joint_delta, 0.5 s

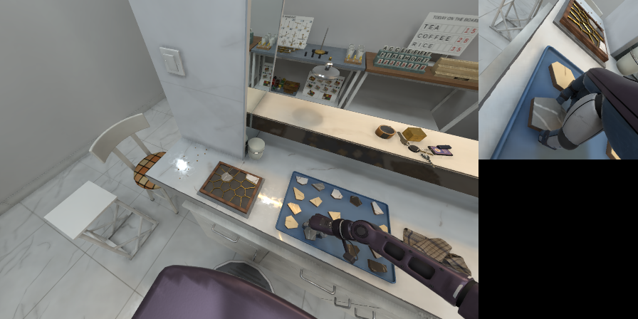R joints 50 55 -95 94 102 -28 -62, 385 -161 18, 0 2 -100, 20 98 2, 26, tips 13 13 105, 13 65 105, 5 37 60, -9 34 54, -18 33 49. Torso joints 823. Base. Camera 119 28 688, 56 25 -79, 41 -91 0

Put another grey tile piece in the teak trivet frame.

R534515487553448492580485t501508499i501492499m500500494r500500497l500501496
